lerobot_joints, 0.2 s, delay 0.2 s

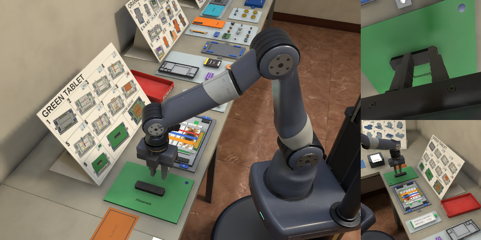R joints 4 28 89 0 63 116, 490 -29 847, 0 0 -100, -86 50 0, 25. Torso joints 359. Camera 540 625 1673, -13 -72 -68, -98 18 0
{"j1.pos": 4.0, "j2.pos": 28.0, "j3.pos": 89.0, "j4.pos": 0.2, "j5.pos": 62.8, "j6.pos": 116.1, "grip.pos": 22, "t1.pos": 359.4}

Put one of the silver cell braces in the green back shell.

{"j1.pos": 15.7, "j2.pos": 19.3, "j3.pos": 101.5, "j4.pos": -0.1, "j5.pos": 59.3, "j6.pos": 104.6, "grip.pos": 22, "t1.pos": 359.4}
